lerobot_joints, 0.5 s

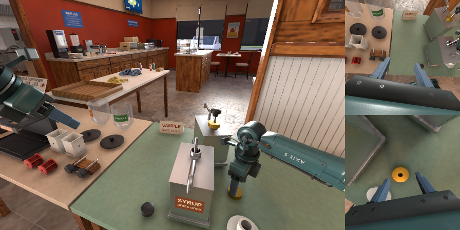R joints 77 28 -81 81 -102 92 -4, 526 -133 45, -1 0 -100, 83 -56 -1, 69. L joints 103 89 -67 123 -81 85 20, 399 347 314, 57 -19 -80, -30 -95 1, 64. Torso joints 278. Base. Head 11 26. Camera 119 18 497, 88 17 -44, 19 -98 0
{"right_j1.pos": 76.7, "right_j2.pos": 27.8, "right_j3.pos": -80.5, "right_j4.pos": 80.6, "right_j5.pos": -101.9, "right_j6.pos": 91.6, "right_j7.pos": -4.1, "right_grip.pos": 63, "left_j1.pos": 103.4, "left_j2.pos": 88.9, "left_j3.pos": -67.1, "left_j4.pos": 123.1, "left_j5.pos": -80.9, "left_j6.pos": 84.8, "left_j7.pos": 20.0, "left_grip.pos": 59, "t1.pos": 277.9, "forward.pos": 0.0, "left.pos": 0.0, "turn_left.pos": 0.0, "pan.pos": 11.2, "tilt.pos": 26.3}

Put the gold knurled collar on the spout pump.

{"right_j1.pos": 74.1, "right_j2.pos": 27.0, "right_j3.pos": -81.8, "right_j4.pos": 80.0, "right_j5.pos": -103.8, "right_j6.pos": 88.7, "right_j7.pos": -3.7, "right_grip.pos": 55, "left_j1.pos": 103.4, "left_j2.pos": 88.9, "left_j3.pos": -67.1, "left_j4.pos": 123.1, "left_j5.pos": -80.9, "left_j6.pos": 84.8, "left_j7.pos": 20.0, "left_grip.pos": 59, "t1.pos": 277.9, "forward.pos": 0.0, "left.pos": 0.2, "turn_left.pos": 0.0, "pan.pos": 11.2, "tilt.pos": 26.3}
